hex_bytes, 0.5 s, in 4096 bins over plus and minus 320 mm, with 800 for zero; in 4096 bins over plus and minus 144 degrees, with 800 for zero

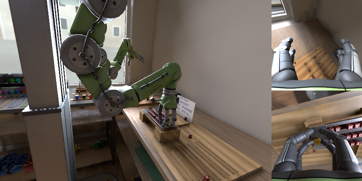R 168 322 570, 1 100 0, -19 0 98, 14, tips 19 -15 147, 18 15 147, -18 19 148, -18 -18 148. L 7 74 1281, 36 62 70, 93 -26 -25, 126, tips 18 74 147, 18 -74 147, -18 -74 147, -18 74 147. Base. Camera 425, 1 27 96, 100 -5 0

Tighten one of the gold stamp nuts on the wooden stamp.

7FC7DF800800802717C788007D38008008297FF80083D8008007BF801800800800800800800000800800800800800800800800800800800800800800800
